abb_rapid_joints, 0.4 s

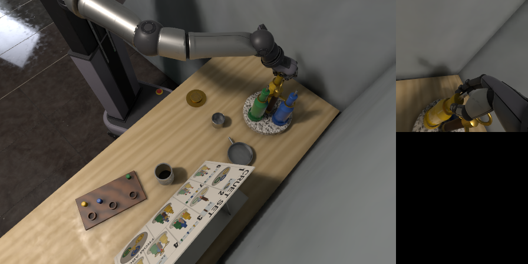R joints 84 22 95 46 82 48 -160, 710 -90 182, 0 20 -98, 99 13 3, 18, tips 13 24 104, 20 53 105, 6 55 105, -8 36 47. Torso joints 834. Base. Camera 614 -680 873, -13 40 -91, 95 32 0
MoveAbsJ [83.7,22.3,95.5,45.8,82.0,48.2,-159.5], vmax, fine, tool0;
g_MoveTo 17.8;
Set_thumb [12.6,23.7,103.9];
Set_index [20.4,53.5,105.1];
Set_middle [5.8,54.7,104.7];
Set_ring [-8.3,36.5,46.7];
Set_torso [834.5];
Set_base [0.0,0.0,0.0];

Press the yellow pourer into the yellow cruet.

MoveAbsJ [84.9,23.7,95.0,48.7,81.6,49.6,-157.8], vmax, fine, tool0;
g_MoveTo 2.8;
Set_thumb [14.4,45.5,96.2];
Set_index [18.5,43.2,102.0];
Set_middle [5.1,43.1,100.1];
Set_ring [-8.3,36.5,46.6];
Set_base [0.2,-0.1,0.0];
